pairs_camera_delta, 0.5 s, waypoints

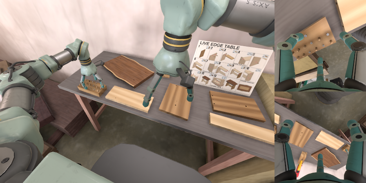R 90 -2 374, 0 71 71, -93 -26 26, 142, tips 0 -82 147, 71 41 147, -71 41 147. L -285 -54 744, 3 72 70, 92 25 -29, 103, tips 0 64 149, 49 -29 150, -49 -29 150. Base. Head 21 45. Camera 1431, 0 -70 -71

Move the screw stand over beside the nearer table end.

R: position x=-1 y=+0 z=-1 rotation rx=+0.1 ry=+0.0 rz=+0.0 | L: position x=-2 y=-6 z=+9 rotation rx=+1.1 ry=-0.8 rz=+1.8 grip=+29 thumb thumb_x=+0 thumb_y=+10 thumb_z=-2 index index_x=+14 index_y=-9 index_z=-3 middle middle_x=-14 middle_y=-9 middle_z=-3 | base forward=+0 left=+0 turn_left=+0.0
